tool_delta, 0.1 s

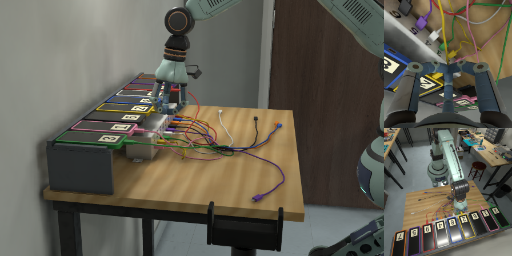R -69 368 1260, -15 99 -8, 17 -5 -98, 0, tips 0 -7 133, 7 5 133, -6 5 134. Base. Camera 474, 0 31 95, 100 -1 0

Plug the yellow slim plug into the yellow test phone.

R494498500500499500514t500517486i479487478m522486477
